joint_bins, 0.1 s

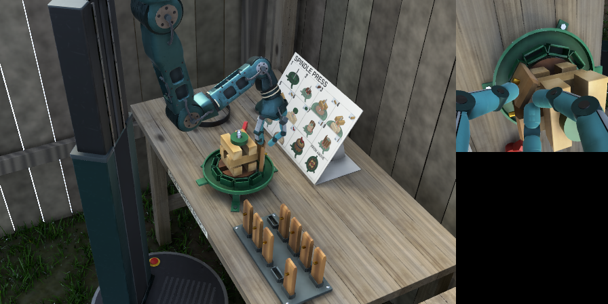R joints -43 5 109 -27 -95 -148, 344 170 189, -16 -19 -97, -99 2 16, 12, tips 0 -24 153, 8 5 151, -8 5 151. Torso joints 835. Base. Camera 506 -1269 1302, -15 76 -63, 98 19 1

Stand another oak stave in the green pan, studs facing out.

128 128 128 128 127 128 34 128 130 128 136 133 130 120 133 130 128 128 128 128
